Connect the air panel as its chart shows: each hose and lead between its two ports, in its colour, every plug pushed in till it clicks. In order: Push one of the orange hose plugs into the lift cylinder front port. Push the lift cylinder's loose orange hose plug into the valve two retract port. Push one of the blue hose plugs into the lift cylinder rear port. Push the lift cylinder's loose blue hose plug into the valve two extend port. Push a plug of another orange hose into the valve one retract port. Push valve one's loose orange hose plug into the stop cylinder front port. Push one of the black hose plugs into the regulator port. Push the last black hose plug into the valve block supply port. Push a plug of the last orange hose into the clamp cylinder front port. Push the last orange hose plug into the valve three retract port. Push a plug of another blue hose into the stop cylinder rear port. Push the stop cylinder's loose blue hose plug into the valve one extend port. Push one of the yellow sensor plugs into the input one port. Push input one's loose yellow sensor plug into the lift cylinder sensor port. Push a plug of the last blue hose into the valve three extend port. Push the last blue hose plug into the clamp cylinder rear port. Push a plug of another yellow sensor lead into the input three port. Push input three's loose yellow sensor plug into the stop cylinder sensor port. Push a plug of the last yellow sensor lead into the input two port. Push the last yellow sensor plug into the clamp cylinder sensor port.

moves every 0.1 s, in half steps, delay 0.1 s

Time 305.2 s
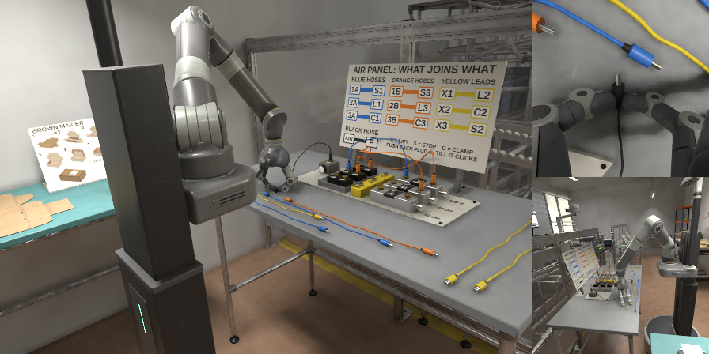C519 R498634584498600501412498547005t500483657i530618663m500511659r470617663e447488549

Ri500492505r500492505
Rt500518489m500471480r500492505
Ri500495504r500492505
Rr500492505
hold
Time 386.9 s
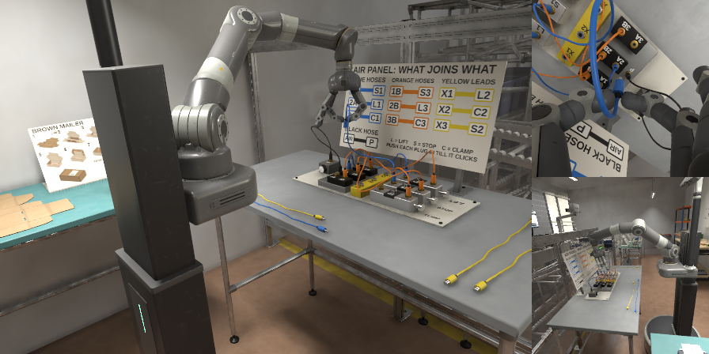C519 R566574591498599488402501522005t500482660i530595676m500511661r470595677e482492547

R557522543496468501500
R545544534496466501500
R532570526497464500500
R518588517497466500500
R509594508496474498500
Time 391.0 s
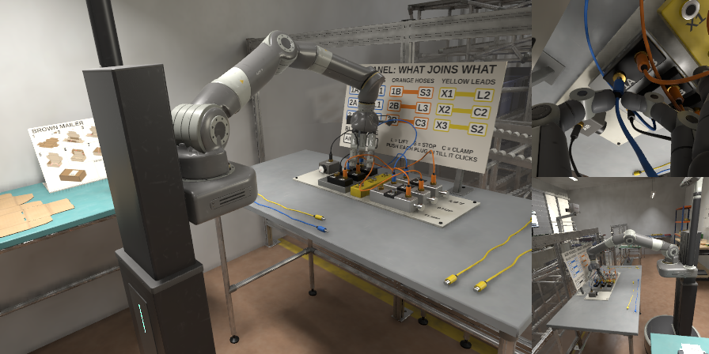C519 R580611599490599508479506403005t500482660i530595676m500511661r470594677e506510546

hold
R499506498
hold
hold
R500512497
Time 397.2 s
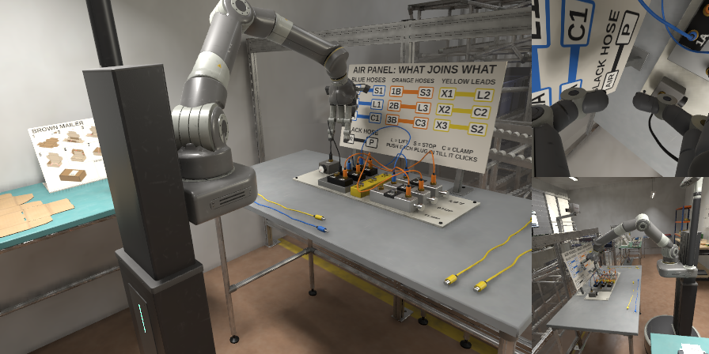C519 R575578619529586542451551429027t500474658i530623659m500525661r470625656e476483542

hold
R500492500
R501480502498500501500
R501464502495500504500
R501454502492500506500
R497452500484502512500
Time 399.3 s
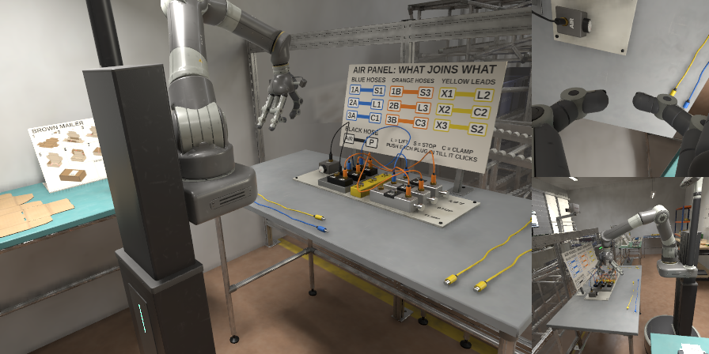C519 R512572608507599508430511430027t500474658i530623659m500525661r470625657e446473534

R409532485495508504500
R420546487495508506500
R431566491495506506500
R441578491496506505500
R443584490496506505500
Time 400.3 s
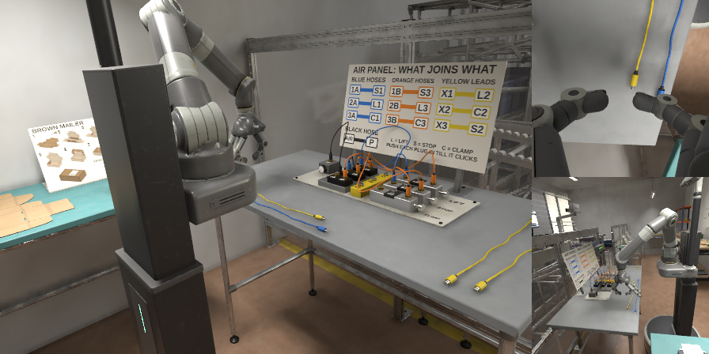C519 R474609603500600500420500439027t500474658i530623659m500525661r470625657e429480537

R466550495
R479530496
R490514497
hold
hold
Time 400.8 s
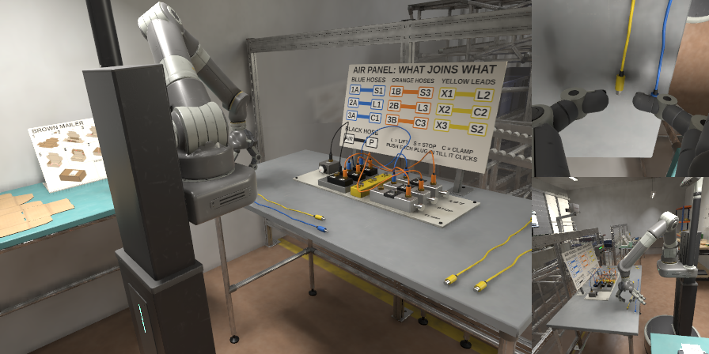C519 R467620602499600499419499441027t500474658i530623659m500525661r470625657e426485541

hold
R499518498500508500500t500498500m500501500
R499540498500514500500
R500554497500512500500
R502556499500508500500
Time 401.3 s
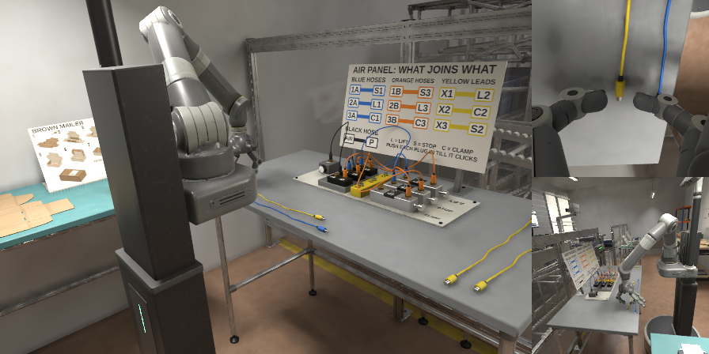C519 R467625601499600499416498446029t500473658i530623659m500525661r470625657e426488543

R502542499
R499526498
hold
R502502499
hold
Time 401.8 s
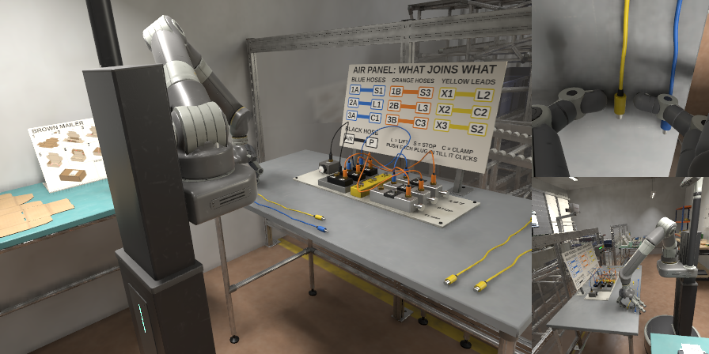C519 R467633601499600499414499449030t500472658i530623659m500525660r470625657e426493548

Rt500505500i500502498m500495500
hold
Rt500505500m500495500
Rt500504500m500495500
Rm500495500
Rt500503500m500495500
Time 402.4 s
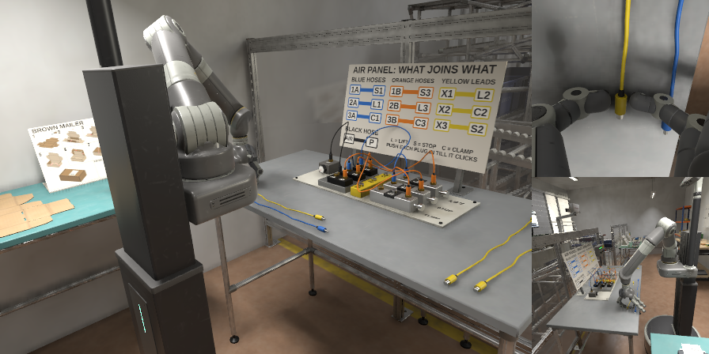C519 R467634601499600499414499449020t500477658i530622660m500520660r470625657e426493548

Rt500503500m500495500
Rt500504500m500495500
Rt500504500m500495500
Rt500504500m500499500
Rt500503498i500502498m500494496r500499501
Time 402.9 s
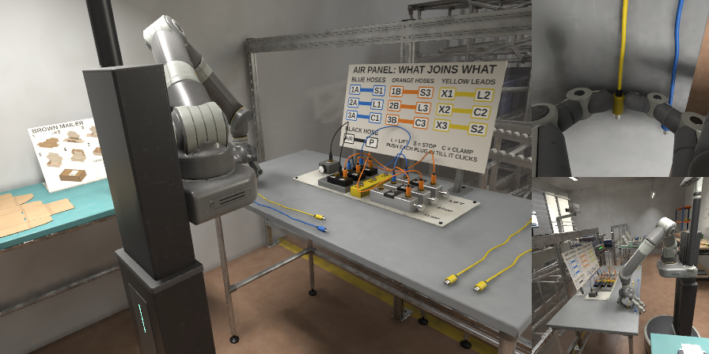C519 R467633601499600499414499448010t500480658i530622660m500514661r470625657e426493548

Rt500509494i500499500m500483489r500496504
Rt500515490i500496503m500473481r500492507
Rt500517489i500493505m500472480r500491507
Rt500518490i500494504m500472481r500492507
Ri500496503r500492506
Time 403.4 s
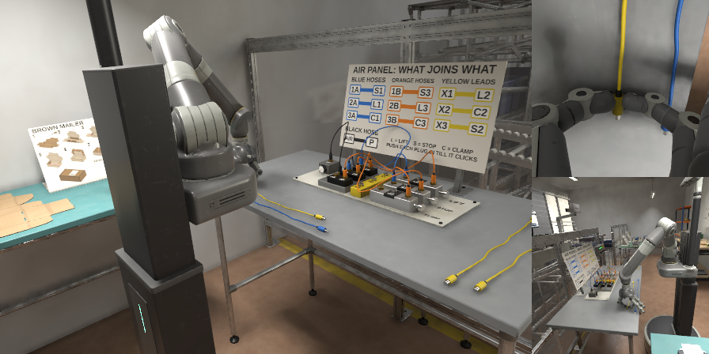C519 R467634601499600499414499448005t500482657i530613666m500511659r470618663e426493548

Rr500492505
Ri500501499r500492505
Rt500517489r500493504
R500496500r500492505
R502482499500502500500
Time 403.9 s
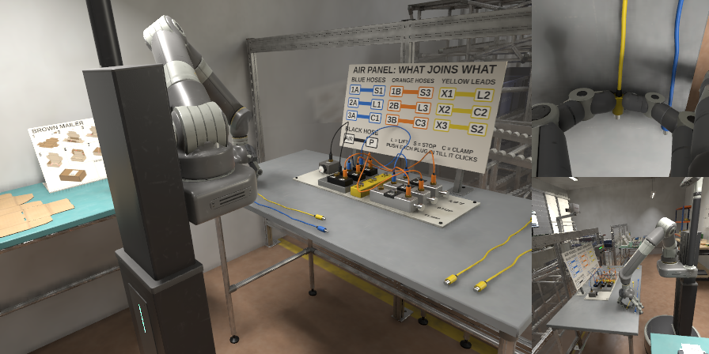C519 R467634601499600499414499448005t500483657i530605672m500511659r470607670e426493548

R506462498499506498500r500494503
R515436494496518498500
R528418487493530498500
R546420481490542497500r500498501
R561436475488550497500r500497501
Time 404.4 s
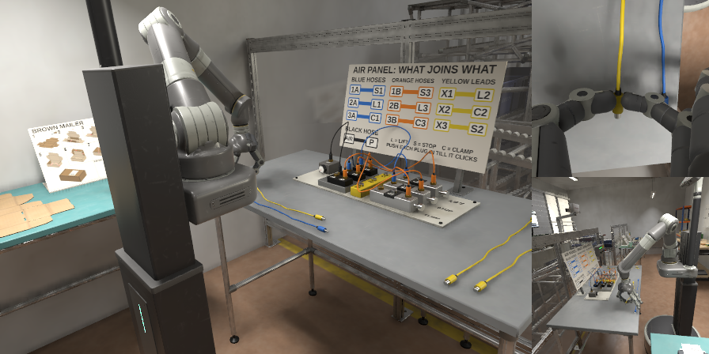C519 R471620600500600497408499460005t500483658i530603674m500511660r470598675e425487542

R579462469486552495500
R593488461485552496500
R599500459486552501500
R601504458487552502500
R602504456487552502500
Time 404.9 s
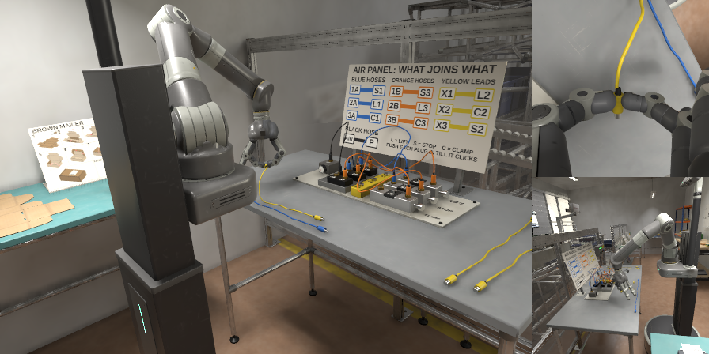C519 R492611590498599485400499509005t500483658i530603674m500511660r470595676e433487546

R601504458487552502500
R601506458487552502500
R601506458488552504500
R599504456490550507500
R596508458493548508500
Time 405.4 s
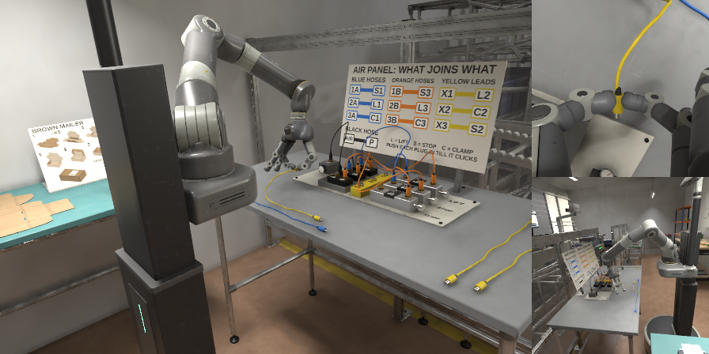C519 R520612578485596477417500556005t500483658i530603674m500511660r470595676e455495555

R580520467494538505500
R559532479495528504500
R534544495498514501500
R518546504500504500500
R509534508
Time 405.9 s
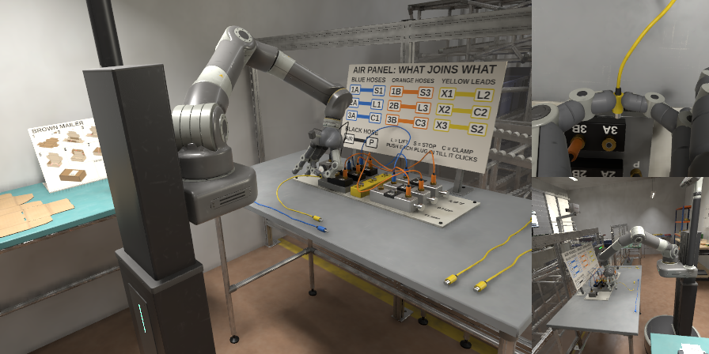C519 R539619571473594479439500579005t500483658i530603674m500511660r470595676e477505557

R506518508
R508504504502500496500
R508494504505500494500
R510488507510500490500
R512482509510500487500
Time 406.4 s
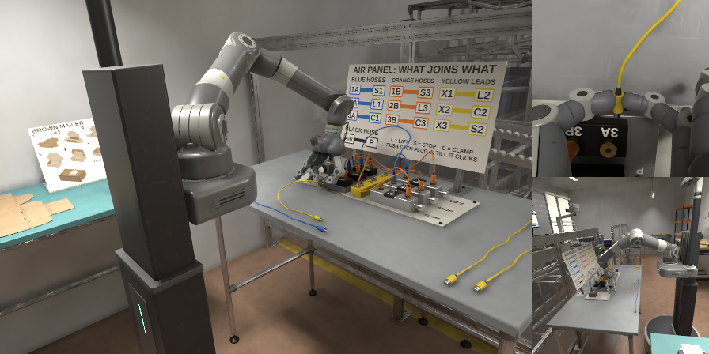C519 R540624572475595480439500579005t500483658i530603674m500511660r470595676e478508558

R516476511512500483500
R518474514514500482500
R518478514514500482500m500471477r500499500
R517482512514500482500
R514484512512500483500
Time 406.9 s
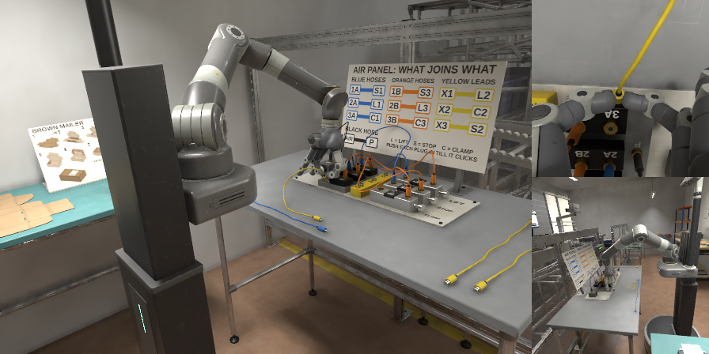C519 R543619574488599491439500580006t500483658i530603674m500512661r470595676e470501557

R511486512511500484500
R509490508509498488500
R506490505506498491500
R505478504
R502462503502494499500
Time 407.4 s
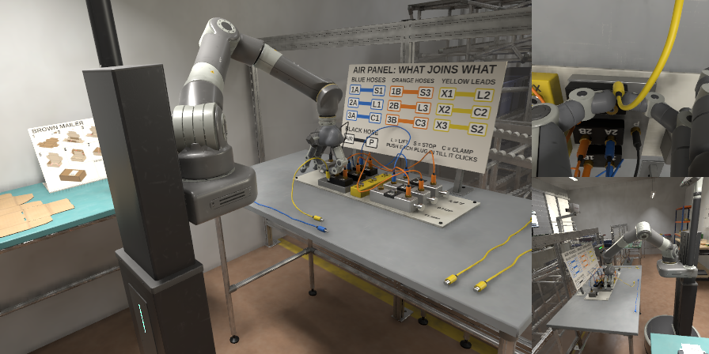C519 R546616576500600500439500579006t500483658i530603674m500511661r470594676e464497555

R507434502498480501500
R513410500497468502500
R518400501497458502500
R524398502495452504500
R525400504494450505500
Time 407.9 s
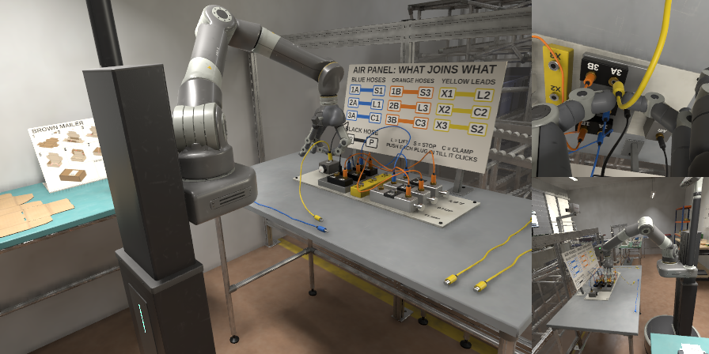C519 R549597577499600499423500563005t500483658i530603674m500511661r470594676e464488549

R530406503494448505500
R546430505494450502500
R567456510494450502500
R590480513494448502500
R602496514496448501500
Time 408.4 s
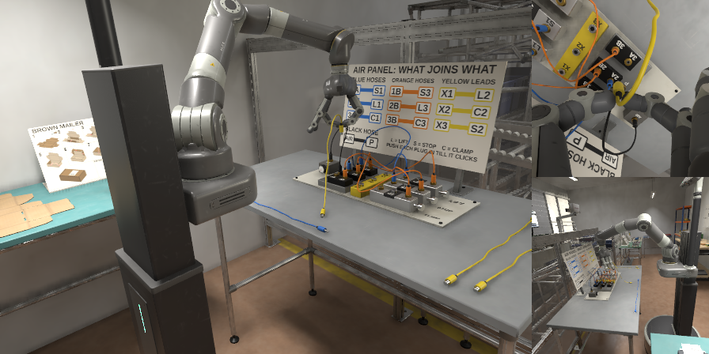C519 R560575578499600493402500519006t500483658i530603674m500511661r470594676e474484544

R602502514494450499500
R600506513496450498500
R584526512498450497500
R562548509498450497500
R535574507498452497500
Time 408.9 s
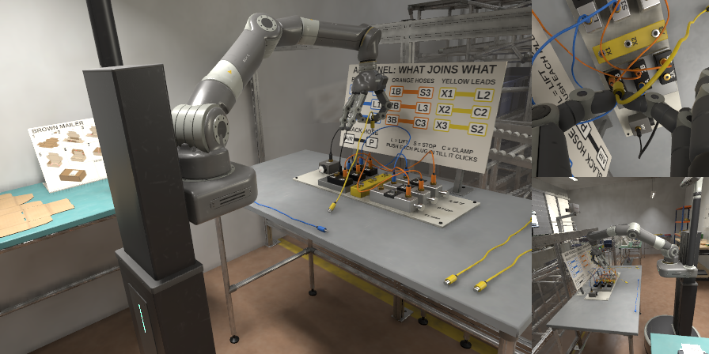C519 R587576582503599488405499470006t500483658i530603674m500511661r470594676e497499545

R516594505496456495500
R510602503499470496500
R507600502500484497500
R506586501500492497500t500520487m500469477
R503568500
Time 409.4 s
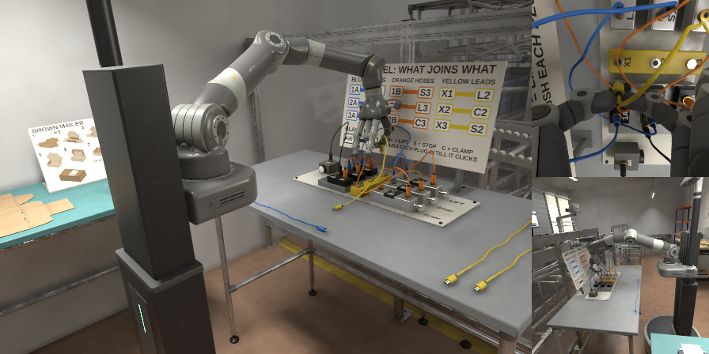C519 R594601582509599487420499440006t500483658i530603674m500511661r470594676e500510550

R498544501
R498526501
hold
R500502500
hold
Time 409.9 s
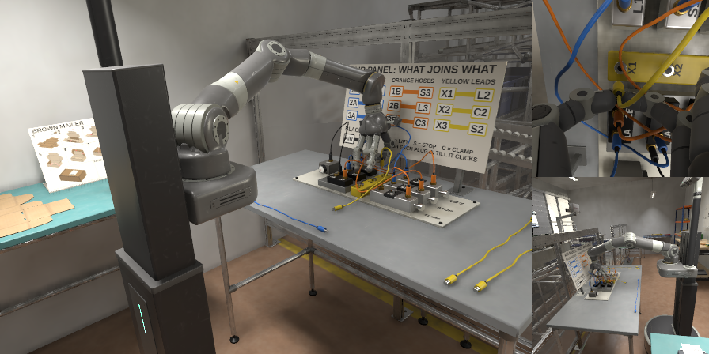C519 R594612583510599487421500439005t500483659i530603674m500511661r470595676e501516552

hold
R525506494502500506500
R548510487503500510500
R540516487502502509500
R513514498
